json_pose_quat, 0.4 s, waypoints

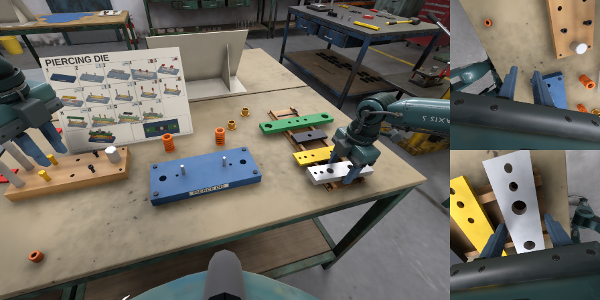R 508 -337 31, 0 1 -100, -98 -20 0, 64. L 391 330 214, -1 1 -100, 96 -27 -1, 26. Base. Head 0 43. Camera 112 0 483, 73 0 -68, 0 -100 0
{"right": {"position": [0.508, -0.337, 0.031], "rotation": [0.003, -0.775, 0.632, 0.000], "gripper": 0.064}, "left": {"position": [0.391, 0.330, 0.214], "rotation": [0.005, -0.795, -0.606, 0.001], "gripper": 0.026}, "base": [0.000, 0.000, 0.000], "head": [-0.001, 0.752]}

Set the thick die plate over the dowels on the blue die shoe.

{"right": {"position": [0.508, -0.337, 0.032], "rotation": [-0.003, -0.775, 0.632, 0.001], "gripper": 0.040}, "left": {"rotation": [0.007, -0.795, -0.607, 0.001]}}
